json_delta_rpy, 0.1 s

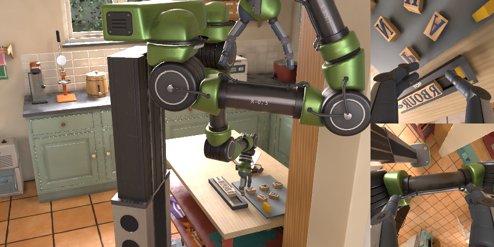R 263 -215 1634, 0 0 -100, 100 0 0, 126, tips 0 -75 146, 12 74 147, -12 74 147. L 167 560 882, 2 14 -99, -12 -98 -14, 51, tips 0 35 145, 12 -34 146, -12 -34 147. Base. Camera 342 -1084 1791, -26 91 -33, 96 27 -1

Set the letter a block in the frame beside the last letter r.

{"left": {"position": {"x": 13.3, "y": -0.2, "z": -0.5}, "rotation": {"roll": -1.4, "pitch": -0.1, "yaw": 9.4}}}
